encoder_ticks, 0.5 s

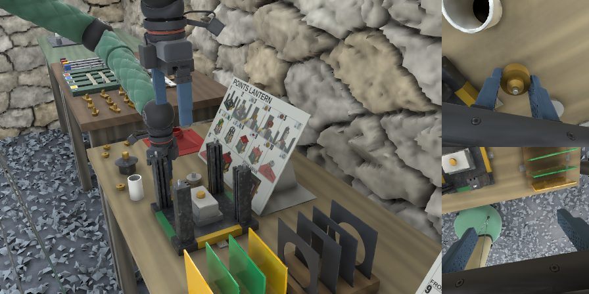R joints 17 105 -35 129 91 -67 32, 482 -562 408, 0 0 -100, 0 -100 0, 110. L joints 59 10 -102 92 -123 75 43, 575 -177 41, 0 0 -100, 71 70 0, 37. Torso joints 886. Camera 250 -1220 660, 40 81 -43, 89 -46 -4
2243,3248,1651,3518,3081,1281,2415,110,2715,2166,891,3090,649,2906,2541,37,886

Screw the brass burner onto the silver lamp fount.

2243,3249,1651,3518,3081,1282,2414,110,2739,2114,960,3093,683,2995,2711,0,886
